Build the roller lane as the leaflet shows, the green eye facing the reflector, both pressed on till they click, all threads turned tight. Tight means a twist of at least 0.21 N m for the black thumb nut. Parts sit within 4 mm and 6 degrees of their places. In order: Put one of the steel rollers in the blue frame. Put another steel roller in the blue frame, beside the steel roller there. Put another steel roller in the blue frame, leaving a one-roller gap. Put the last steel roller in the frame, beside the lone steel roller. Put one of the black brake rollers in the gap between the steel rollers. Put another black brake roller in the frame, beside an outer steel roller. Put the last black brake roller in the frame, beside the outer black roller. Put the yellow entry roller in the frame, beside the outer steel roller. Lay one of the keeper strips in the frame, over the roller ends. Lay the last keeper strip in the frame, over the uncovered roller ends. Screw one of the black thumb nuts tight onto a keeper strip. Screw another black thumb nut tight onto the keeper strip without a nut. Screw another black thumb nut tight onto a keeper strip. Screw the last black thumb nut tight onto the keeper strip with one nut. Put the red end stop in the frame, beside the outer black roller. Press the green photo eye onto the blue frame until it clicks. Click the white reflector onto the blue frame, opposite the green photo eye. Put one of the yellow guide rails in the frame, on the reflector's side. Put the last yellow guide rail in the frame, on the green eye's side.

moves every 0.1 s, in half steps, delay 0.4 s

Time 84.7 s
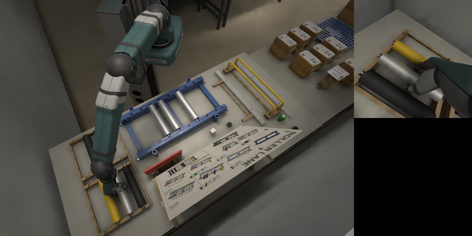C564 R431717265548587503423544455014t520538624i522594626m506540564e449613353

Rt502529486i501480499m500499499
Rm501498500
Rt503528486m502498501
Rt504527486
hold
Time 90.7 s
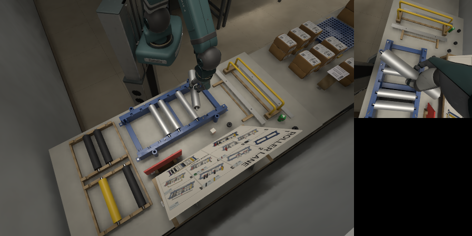C564 R511664368434575505575565512004t523549622i524594625m505542563e490544410

R510596517503482500500
R502604504
R495596497500498500500
R493580495
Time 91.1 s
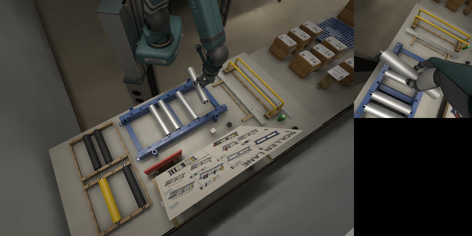C564 R517673375434575490568564534004t523549622i524594625m505542563e498547407

R495554497
R497532498
R497514498
hold
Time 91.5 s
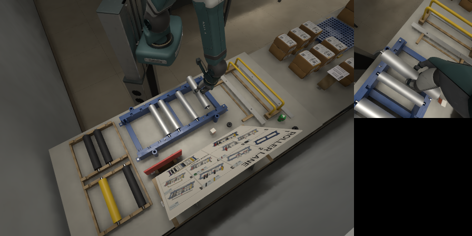C564 R518693377435575487566564539004t523549622i524594625m505542563e510557395

hold
hold
hold
R498498499500500500500
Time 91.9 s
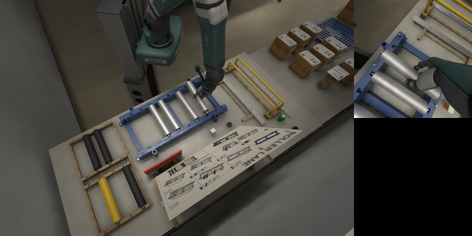C564 R518700377435575487566564539004t523549622i524594625m505542563e512560392

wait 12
R496488495498496496500
R493480493496492492500
R491484491494490491500
R493494493496492492500
R496504495498496496500
